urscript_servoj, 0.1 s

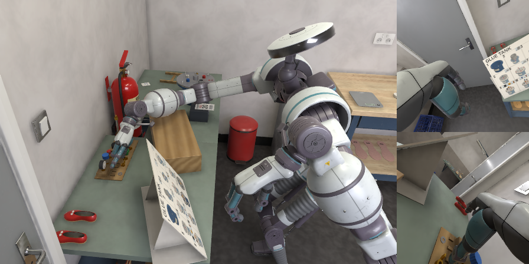R joints 89 32 -59 85 87 -45 -48, 866 16 92, 36 27 -89, 16 93 34, 84, tips 22 -12 152, 22 129 153, 8 54 93. L joints 6 68 73 127 79 -108 26, 417 593 383, 0 0 -100, -97 -26 0, 40, tips 21 -27 153, 30 -88 155, 6 -88 154. Torso joints 402. Base. Camera 605 1150 1006, -7 -83 -56, -100 7 3
servoj([1.5461, 0.5522, -1.0275, 1.4872, 1.5159, -0.7784, -0.8345]) # right
rq_move(76) # right
set_thumb([0.022, -0.012, 0.152]) # right
set_index([0.022, 0.129, 0.153]) # right
set_middle([0.008, 0.054, 0.093]) # right
servoj([0.1069, 1.1877, 1.2748, 2.2127, 1.3773, -1.8799, 0.4451]) # left
rq_move(169) # left
set_thumb([0.021, -0.027, 0.153]) # left
set_index([0.030, -0.088, 0.155]) # left
set_middle([0.006, -0.088, 0.154]) # left
set_torso([0.402])
set_base([0.000, 0.000, 0.0000])

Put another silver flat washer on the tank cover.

servoj([1.5641, 0.5412, -1.0465, 1.4705, 1.4887, -0.8030, -0.7688]) # right
rq_move(93) # right
set_thumb([0.022, -0.004, 0.153]) # right
set_index([0.022, 0.125, 0.154]) # right
set_middle([0.009, 0.054, 0.094]) # right
servoj([0.1066, 1.1874, 1.2742, 2.2118, 1.3768, -1.8791, 0.4442]) # left
rq_move(168) # left
